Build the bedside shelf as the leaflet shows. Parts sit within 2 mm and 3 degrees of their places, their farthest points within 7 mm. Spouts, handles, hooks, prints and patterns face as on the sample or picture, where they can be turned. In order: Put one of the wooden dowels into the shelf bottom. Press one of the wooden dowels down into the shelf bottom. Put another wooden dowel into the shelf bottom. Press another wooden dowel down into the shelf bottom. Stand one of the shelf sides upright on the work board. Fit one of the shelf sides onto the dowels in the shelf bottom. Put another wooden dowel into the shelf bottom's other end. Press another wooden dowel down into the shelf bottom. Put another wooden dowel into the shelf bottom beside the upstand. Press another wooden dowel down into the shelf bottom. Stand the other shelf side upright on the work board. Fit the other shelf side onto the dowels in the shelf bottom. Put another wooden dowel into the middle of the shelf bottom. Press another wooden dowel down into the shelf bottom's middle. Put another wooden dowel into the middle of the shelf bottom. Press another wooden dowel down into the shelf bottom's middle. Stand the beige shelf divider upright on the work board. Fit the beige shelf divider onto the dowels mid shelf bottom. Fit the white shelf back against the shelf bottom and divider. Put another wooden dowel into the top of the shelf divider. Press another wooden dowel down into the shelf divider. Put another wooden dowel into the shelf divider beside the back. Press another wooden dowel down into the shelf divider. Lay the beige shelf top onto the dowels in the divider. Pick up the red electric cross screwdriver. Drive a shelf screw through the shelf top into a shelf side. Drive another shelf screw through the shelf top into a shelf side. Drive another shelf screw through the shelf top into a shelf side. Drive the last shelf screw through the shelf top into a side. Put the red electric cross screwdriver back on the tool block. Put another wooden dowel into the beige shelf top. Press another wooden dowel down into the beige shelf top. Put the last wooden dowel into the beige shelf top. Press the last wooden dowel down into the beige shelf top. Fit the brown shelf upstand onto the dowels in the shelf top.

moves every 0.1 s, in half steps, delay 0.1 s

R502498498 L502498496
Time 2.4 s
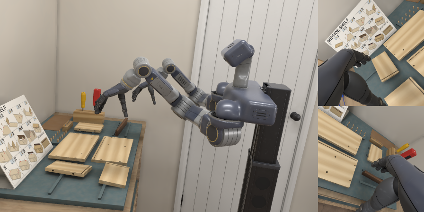C514 R488604657500600500402500520096t515488623i521606624m504606625r487607622l472604602e567597687 L457595557500600500598500480096t515512623i521394624m504394625r487393622l472396602e535588581

hold
L498494496500498502500
L497486492501496506500
L493478487501496508500e486510495
R502498496 L489470485501494512500e477514490
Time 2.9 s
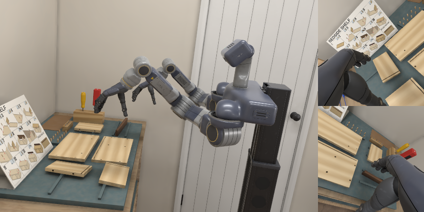C514 R488604657500600500402500520096t515488623i521606624m504606625r487607622l472604602e567597687 L457593556498600500598502482096t515512623i521394624m504394625r487393622l472396602e535588581

L488462483501492514500e477512490
L486452480502490518500e477510488
L486444480502488522500e473512485
L488438481500488524500e468514481
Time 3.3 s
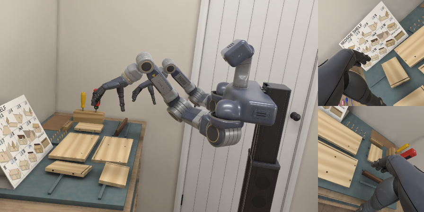C514 R488604657500600500402500520096t515488623i521606624m504606625r487607622l472604602e567597687 L453585553487599500598513487096t515512623i521394624m504394625r487393622l472396602e530590578

L490434481499490526500e462518476
L492432483499490528500e464520476
L495428489499490530500e459520470
L498426496497492532500e459520468
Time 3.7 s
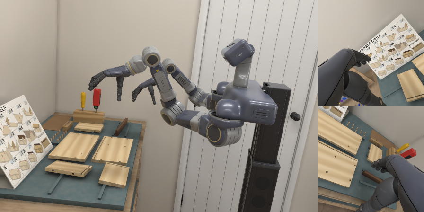C514 R488604657500600500402500520096t515488623i521606624m504606625r487607622l472604602e567597687 L450571550468595498595532495096t515512623i521394624m504394625r487393622l472396602e523594574

L502430502493494531500e456522461
L505434511491496529500e458522460
L508442519491498529500e456522453
L511454527489500529500e457524449
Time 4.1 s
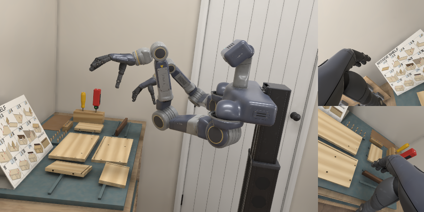C514 R488603657500600500402500520096t515488623i521606624m504606625r487607622l472604602e567597687 L449555551448585491585552498096t515512623i521394624m504394625r487393622l472396602e513598566

L510468537485502525500e459524448
L508480543484504522500e461522444
L507496547484506520500e464522440
L504508545484508518500e461518428
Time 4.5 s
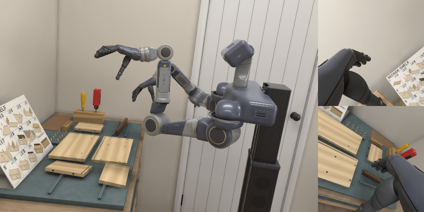C514 R488603657500600500402500520096t515488623i521606624m504606625r487607622l472604602e567597687 L450547559432571482573567490096t515512623i521394624m504394625r487393622l472396602e505603554

L499520534486508517500e460516416
L494528518492508515500e462516402
L494530501501512512500e466512394
L493530487507514511500e473504387
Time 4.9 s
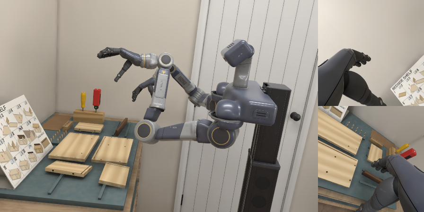C514 R488604657500600500402500520096t515488623i521606624m504606625r487607622l472604602e567597687 L449550567423560479563575479096t515512623i521394624m504394625r487393622l472396602e496607536

L498532478509512507500e481500386
L501538472510512503500e491498387
L505544470510514499500e501500390
L507552471509512493500e508500396
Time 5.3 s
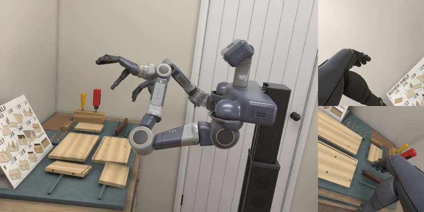C514 R488604656500600500402500520096t515488623i521606624m504606625r487607622l472604602e567597687 L448558564418556490557579478096t515512623i521394624m504394625r487393622l472396602e492607512

L509560471509510489500e516498405
L513566471508510485500e521498410
L515568469508508483500e526498418
L517568470508506481500e528498424
